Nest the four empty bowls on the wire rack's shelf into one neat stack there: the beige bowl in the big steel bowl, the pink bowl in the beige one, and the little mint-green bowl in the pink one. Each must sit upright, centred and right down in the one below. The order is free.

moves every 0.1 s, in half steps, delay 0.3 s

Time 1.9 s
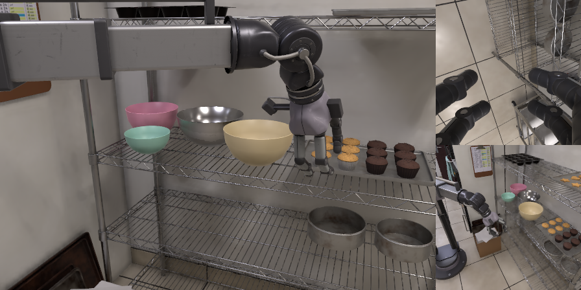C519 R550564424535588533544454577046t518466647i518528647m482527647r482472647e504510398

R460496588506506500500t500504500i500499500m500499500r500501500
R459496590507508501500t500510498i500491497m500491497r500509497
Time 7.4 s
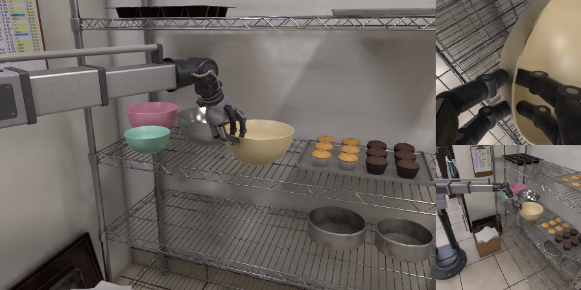C519 R512587519536587534564451559000t519494646i518509647m482514645r482499644e472533481

R500458500e500462500
R500456500500500500500m500480490e500456500
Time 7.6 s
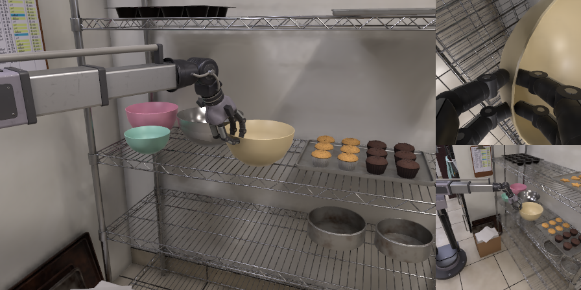C519 R512586519536587533564451559000t519495646i518509647m482513645r482499643e472533481

R500466500e500466500
R500482500
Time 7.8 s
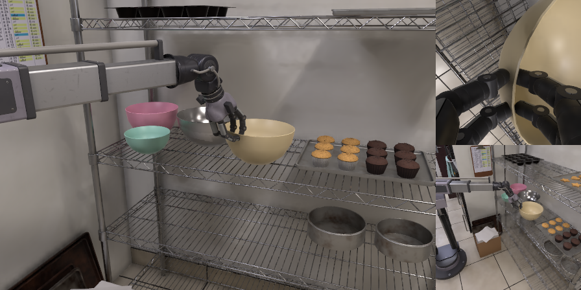C519 R512582519536587533564451559000t519495646i518509647m482513645r482499644e472528481

hold
hold
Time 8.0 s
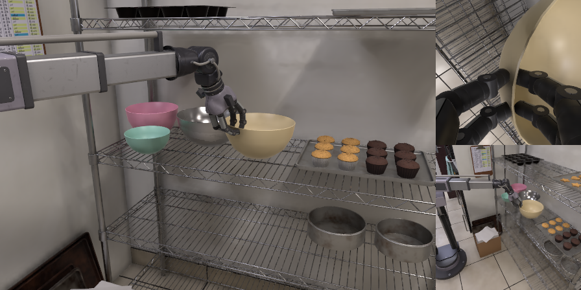C519 R512578519536587533564451559000t519495646i518509647m482513645r482499644e472524481

R493490507508498491500
R485480516515496487500
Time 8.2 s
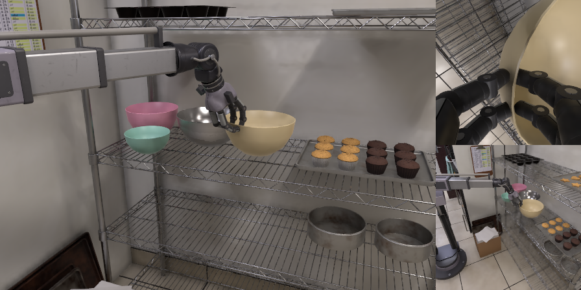C519 R512578519536587533564451559000t519495646i518509647m482513645r482499644e472524481

R477468525522494482500
R472458534527494479500
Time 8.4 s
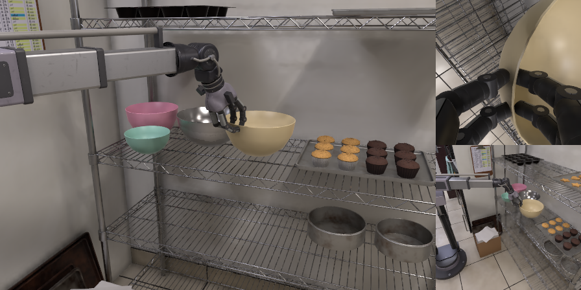C519 R512577520537586535563449559000t519495646i518510647m482513645r482499644e471524481

R461454546527492476500
R452452559526490475500
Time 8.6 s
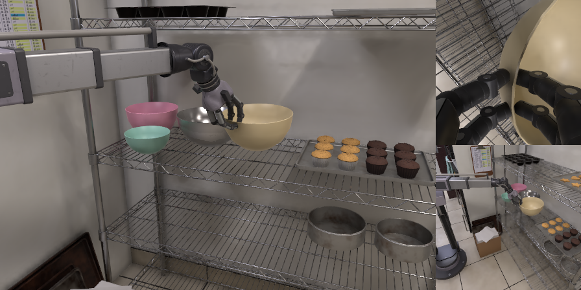C519 R509574522541581542558441556000t519495646i518510647m482513645r482499644e466524479

R447460571520490481500
R441472577512490487500
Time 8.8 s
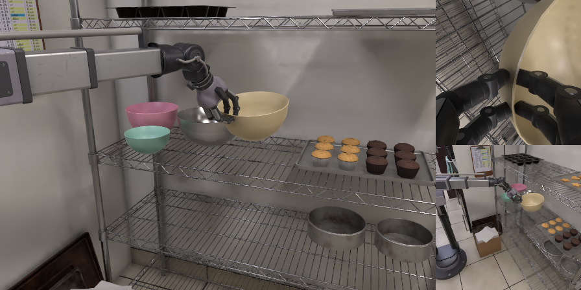C519 R505569527546573551552431551000t519495646i518510647m482513645r482499644e460524478

R437484581505488491500
R436498582499488499500
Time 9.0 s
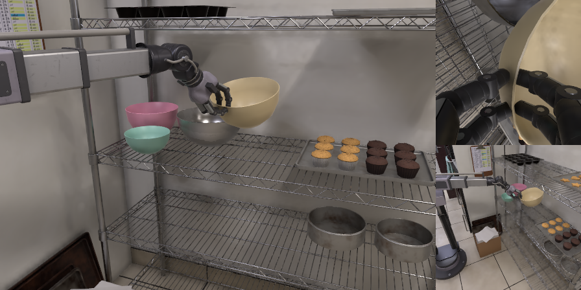C519 R500564535549565558545424547000t519495646i518510647m482513645r482499644e453524481

R442516579490488505500
R443530578482488511500
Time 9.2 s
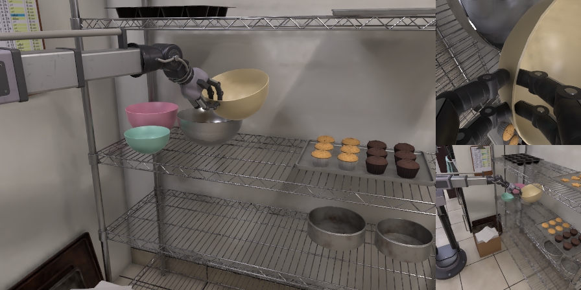C519 R493563544549562561540422548000t519495646i518510647m482513645r482499644e447524487

R454536566478488512500
R464536551478490515500
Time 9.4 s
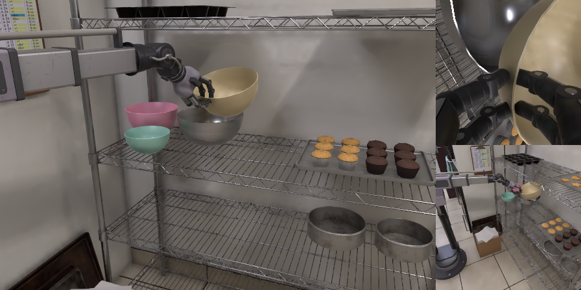C519 R486564552546565561539424552000t519495646i518510647m482513645r482499644e444524495

R476528535482494514500
R486518522486496509500
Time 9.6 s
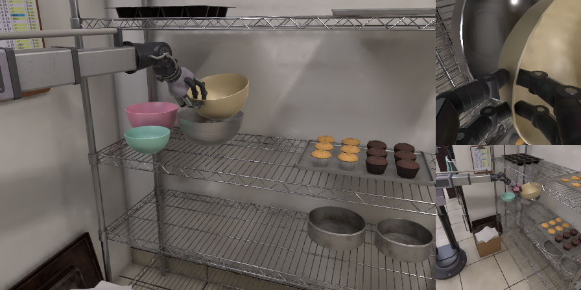C519 R481569560540572557540431560000t519495646i518510647m482513645r482499644e443524504

R492508509
hold
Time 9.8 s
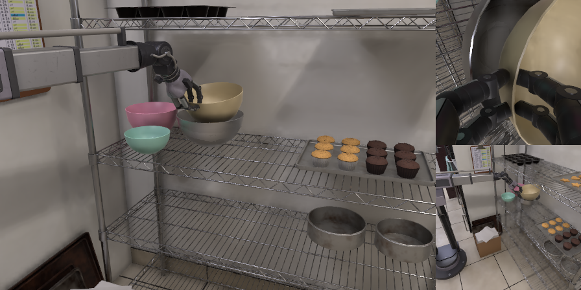C519 R478572564535578552542437566000t519495646i518510647m482513645r482499644e443524511

hold
hold
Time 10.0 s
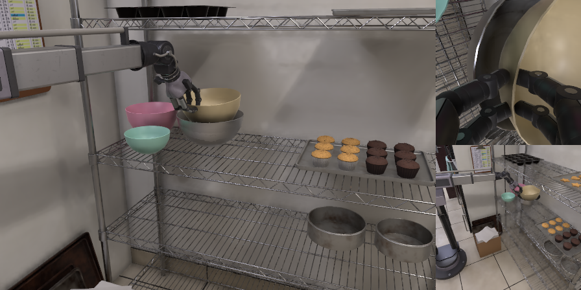C519 R477574565533580550543440568000t519495646i518510647m482513645r482499644e444524513

R500504500497500503500t499517491i500474485m500481491r500515491
R501510499493500507500t499516492i500475486m500482492r500514492
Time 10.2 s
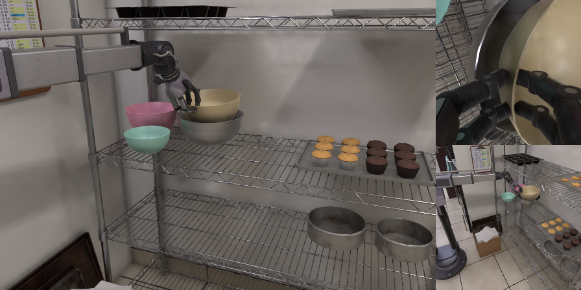C519 R477574565532580550543440568000t519495646i518510647m482513645r482499644e443524513

R503516500488500511500t499515492i500476487m501483492r500513493
R501520501484500512500t500514493i501477488m501484493r500512494
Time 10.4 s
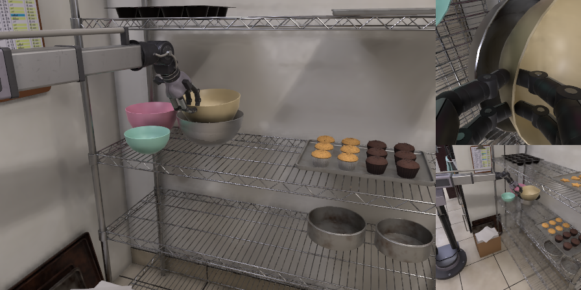C519 R477574565532581549543442569000t519495646i518510647m482513645r482499644e444524514

R500518503485500511500
R501514501488500508500m501485493r500511494
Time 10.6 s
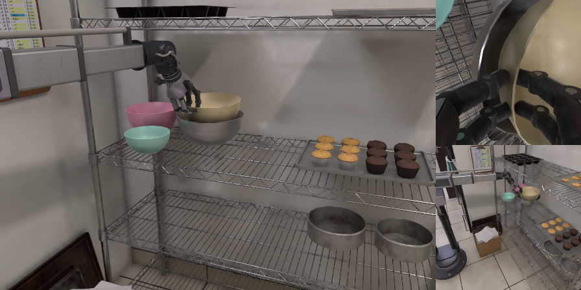C519 R477576565528584545545446571000t518495646i518510647m482513645r482499644e446524516

R500510500492500506500i500478488
R500506500494500503500
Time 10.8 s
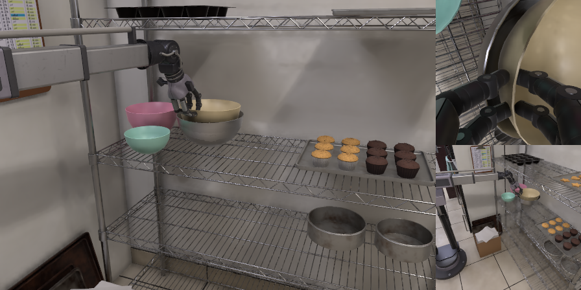C519 R477578565525588540548453574000t519495646i518510647m482513645r482499644e448524519

Rt499513493
hold
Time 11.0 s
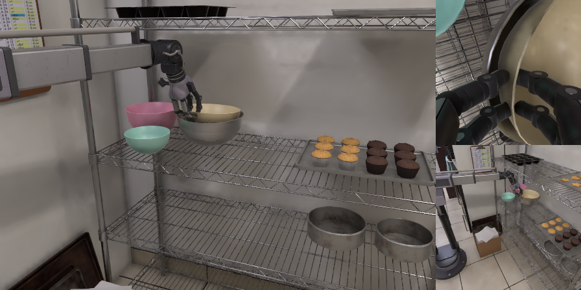C519 R477580565522590537549457576000t519495646i518510647m482514645r482499644e450524521

hold
R500500500500500500500t500507497i500489495m500493497r500505497
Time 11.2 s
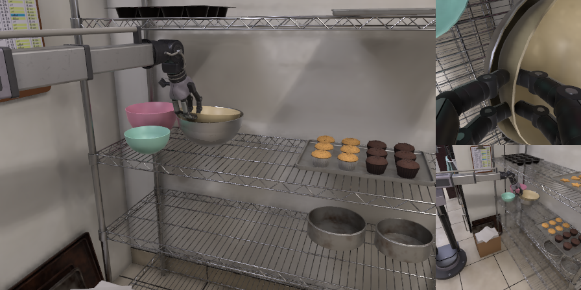C519 R477580565522591535549459577000t519495646i518510647m482514645r482499644e450524522

Rt501500500i500500501m500499500r500501500
R499500499t500499500i500501500m500501500r500499500
Rt500499500i500501500m500502500r500498500
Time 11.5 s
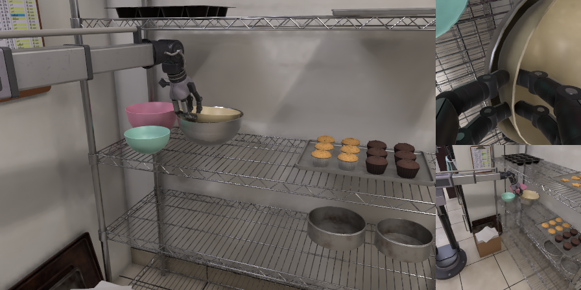C519 R477580565522591535549459577000t518494646i518510647m482514645r482498644e450524522

Rt500498500i500501499m500502500r500498500
R499496499504500498500t500497500i500502499m500502500r500497500
